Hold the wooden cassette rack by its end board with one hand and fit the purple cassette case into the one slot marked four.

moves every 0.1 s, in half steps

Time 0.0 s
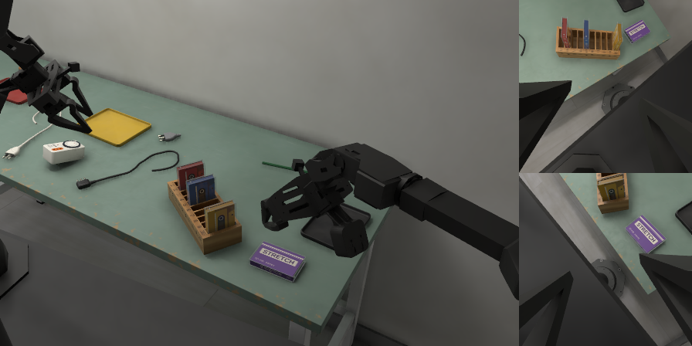C536 R514641406464586536576504565066 L423619448554584506523492403066

R499488503503500503500 L500492500501500497460
R498492505 L496490506501498493460
R500498511501498502500 L489488515502494484480
R503510523498494501500 L487498538502486478500
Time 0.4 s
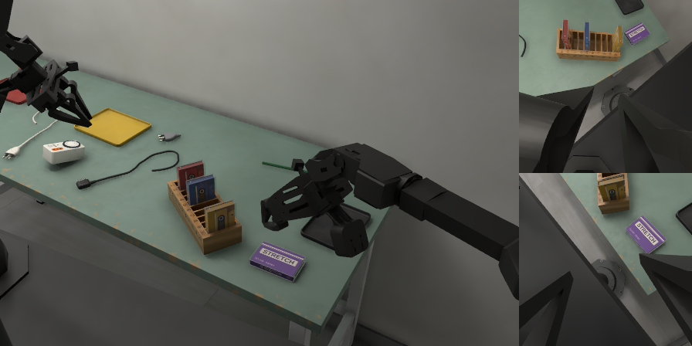C536 R514642406464586535575504566066 L422619449557582507524492403025

R509526537496492502500 L490512565498478475500
R512538549494490500500 L503538585492476480500
R510548556493488503500 L516560597487478488500
R509556559491486504500 L534576598480484498500
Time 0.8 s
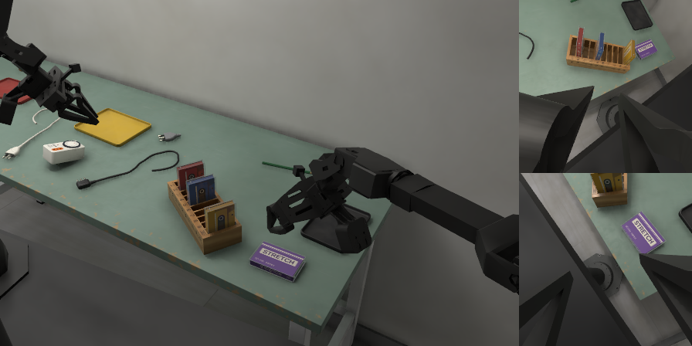C536 R516651413463589527570507571066 L423626463563577511534485407025

R509560563492486506500 L548580595477488501500
R510560565492488507500 L555584588476492504500
R512558566494488511500 L561588585476496505500
R514558566495488513500 L564590582479498507500
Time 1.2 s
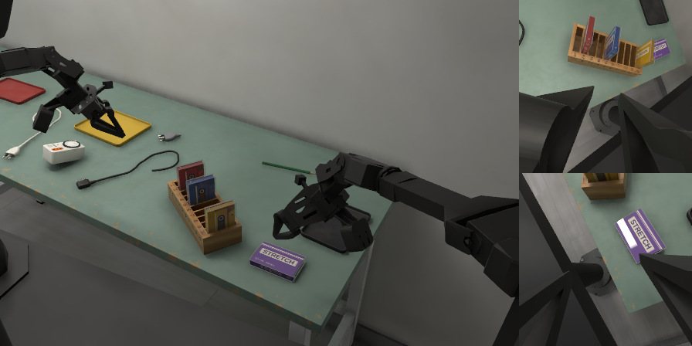C536 R518662420460590519563512576066 L430640475559581502538475411025

R518558566497488514500 L565592579479498507500
R521558567499488513500 L562590578481498506500
R518558566502488514500 L561592581482498503500
R516556565504490516500 L562592583486498502500
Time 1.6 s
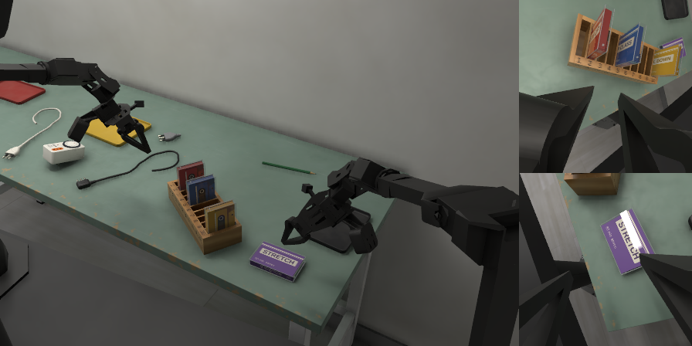C536 R522675430452587512554519582066 L441659488554584490540464415025

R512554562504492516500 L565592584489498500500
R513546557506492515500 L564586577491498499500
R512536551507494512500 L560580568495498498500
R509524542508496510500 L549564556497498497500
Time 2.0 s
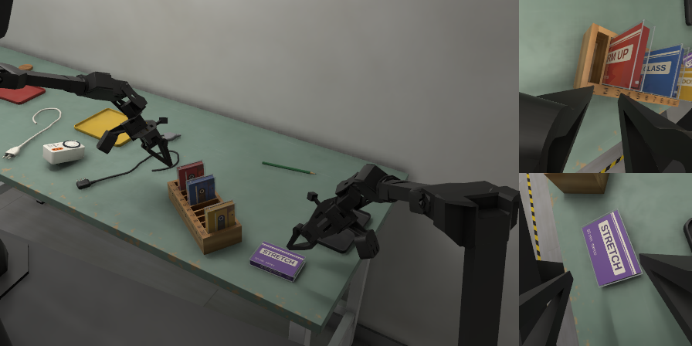C536 R525685437446584510548521585066 L450676498553584485541460418025

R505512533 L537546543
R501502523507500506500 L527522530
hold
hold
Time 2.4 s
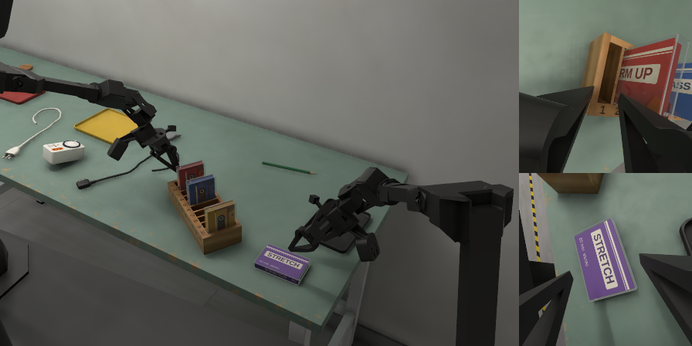C536 R525688439444582510546521586066 L453682502553584484541459419025

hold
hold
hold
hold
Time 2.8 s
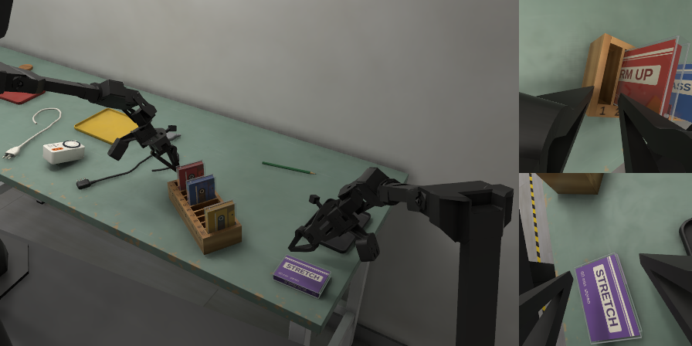C536 R525687439444582510547521586066 L453682502553584484541459419025

R502486510
R512478497506498498500
R526472479507494495500
R545480456503490490500
R554490443500486489500
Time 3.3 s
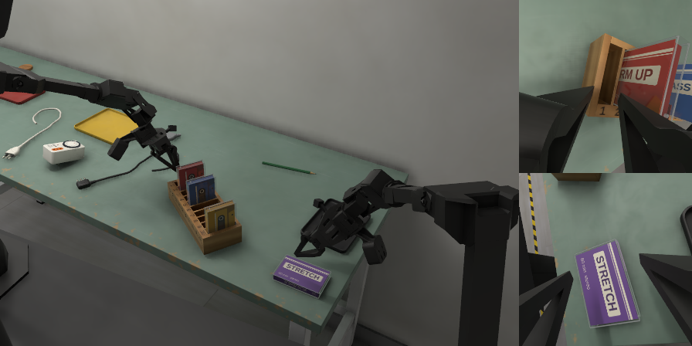C536 R528688436446584508545520587066 L453682502553584484541459419025

R552512446495488489500
R541524457492490490500
R524516475
hold
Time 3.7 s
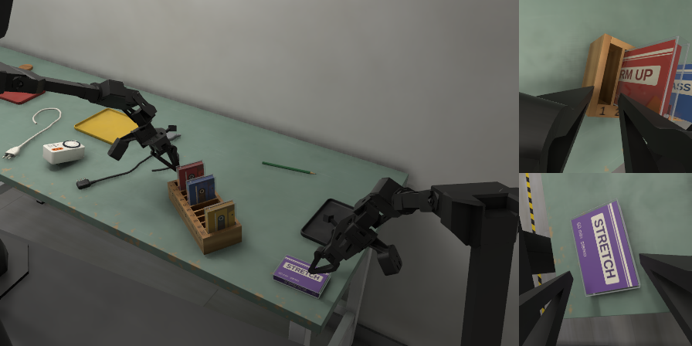C536 R535692428451587501540522589066 L453682502553584484541459419025

hold
hold
R500472504508502503500
R500452506514502507500
R504450505517504510500
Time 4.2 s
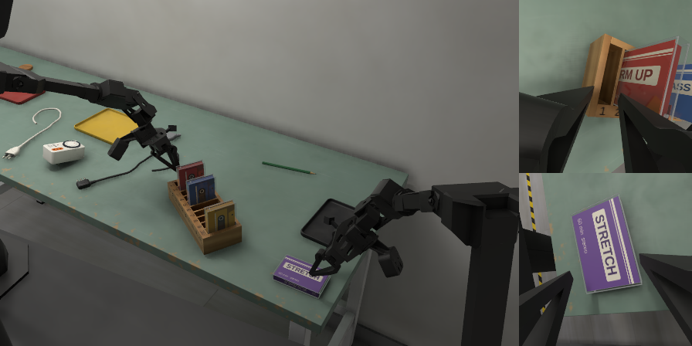C536 R535692427450587501540522589066 L453682502553584484541459419025

R510460503516506513500
R509492496507506512500
R508514494499506509500
R503516497
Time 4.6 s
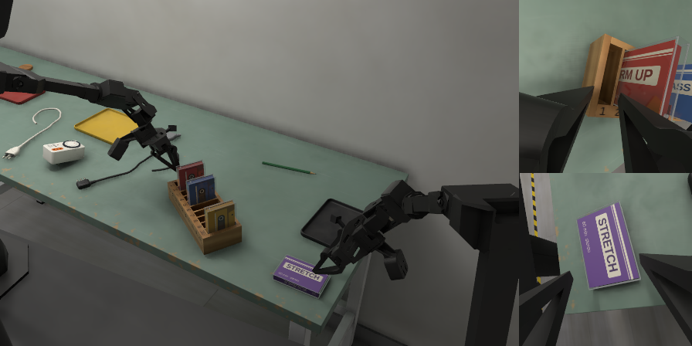C536 R537690426445583506540520589066 L453682502553584484541459419025

hold
hold
hold
R490502513504500500500 L507496508505496491500
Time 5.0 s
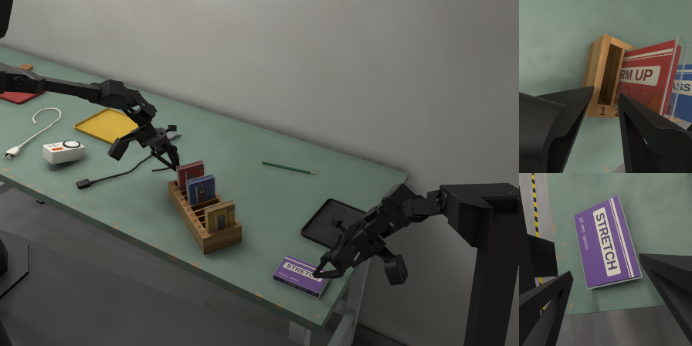C536 R537692426445583505541521589066 L453682502553584484541459419025

R479510522 L507506508510494487500
R468518526506498500500 L505522507510492487500
R461520527 L506530508509490490500
R468522522 L513526510505492491500
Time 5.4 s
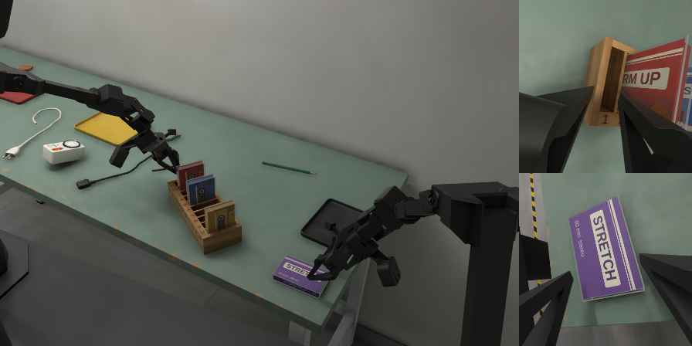C536 R534696427445584505541521589066 L454685502558581489541460418025

R479520517 L519524509504496494500
R495516513506498498500 L522514506
R502512510506494493500 L524508505
R499504518 L522496506505498496500
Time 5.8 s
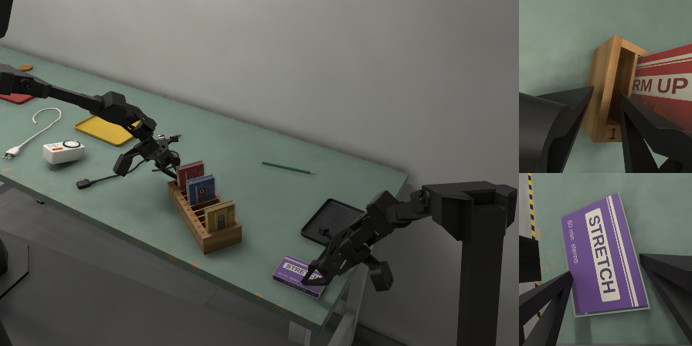C536 R532700428446584505540520589066 L455690503559580490542460418025

R490502528
R478504541503498497500
R469504552
R463504556
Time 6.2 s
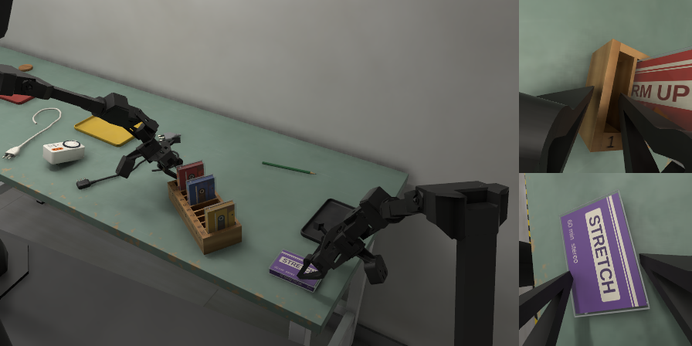C536 R529700433447585506541519589066 L457691503559580492542460418025

R462504555503494497500
R469502545
R476502531
R486502519
